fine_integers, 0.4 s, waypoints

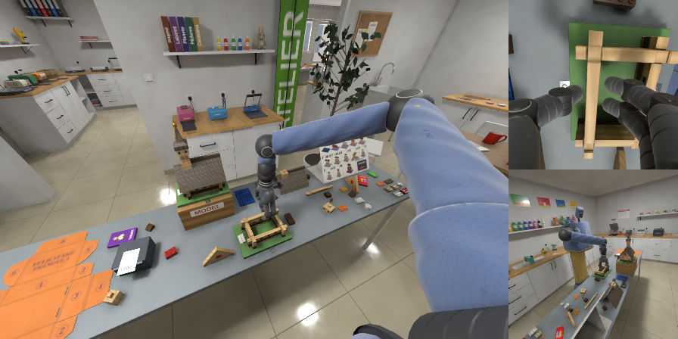R 649 -195 97, -5 0 -100, -99 -16 5, 26, tips 0 -25 176, 15 23 178, -15 24 178. Base. Camera 142 -25 767, 77 -18 -61, -23 -97 0
64918,-19510,9696,23654,-20146,-617,2564,0,-2460,17608,1517,2348,17810,-1517,2361,17812,0,0,0

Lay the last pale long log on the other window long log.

65865,-22016,13664,23648,-20142,-624,2746,0,-2504,17638,1517,2363,17804,-1517,2376,17807,-2,-1,3
